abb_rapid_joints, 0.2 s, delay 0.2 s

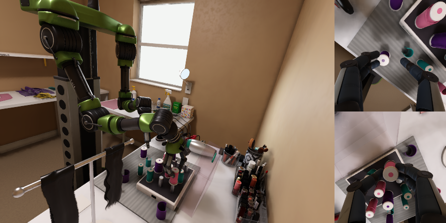R joints 0 25 85 -152 81 -62, 682 -193 156, 17 -13 -98, -50 -87 3, 23, tips 0 -21 145, 12 19 147, -12 20 146. L joints -34 -3 116 8 -73 153, 444 -11 122, 15 10 -98, 54 -84 -1, 45, tips 0 31 146, 12 -31 146, -12 -30 147. Torso joints 616. Base. Camera 811 -703 593, -34 88 -32, 91 40 12
T_ROB_R: MoveAbsJ [0.5,25.0,85.2,-152.0,81.1,-62.2], vmax, fine, tool0;
T_ROB_R: g_MoveTo 23.0;
T_ROB_R: Set_thumb [0.0,-20.7,144.9];
T_ROB_R: Set_index [11.5,19.2,146.7];
T_ROB_R: Set_middle [-11.5,19.6,146.1];
T_ROB_L: MoveAbsJ [-33.7,-2.6,116.0,7.9,-73.3,153.0], vmax, fine, tool0;
T_ROB_L: g_MoveTo 44.8;
T_ROB_L: Set_thumb [0.0,31.3,145.8];
T_ROB_L: Set_index [11.5,-30.9,146.5];
T_ROB_L: Set_middle [-11.5,-30.3,146.6];
Set_torso [616.0];
Set_base [0.0,0.0,0.0];

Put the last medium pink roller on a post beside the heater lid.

T_ROB_R: g_MoveTo 8.2;
T_ROB_R: Set_thumb [0.0,-10.6,141.3];
T_ROB_R: Set_index [11.5,9.9,143.7];
T_ROB_R: Set_middle [-11.5,11.9,143.4];
T_ROB_L: MoveAbsJ [-37.1,-7.0,117.3,2.9,-68.9,157.7], vmax, fine, tool0;
T_ROB_L: g_MoveTo 45.0;
T_ROB_L: Set_thumb [0.0,31.2,145.7];
T_ROB_L: Set_index [11.5,-31.0,146.4];
T_ROB_L: Set_middle [-11.5,-30.4,146.5];
Set_base [0.0,0.1,0.0];
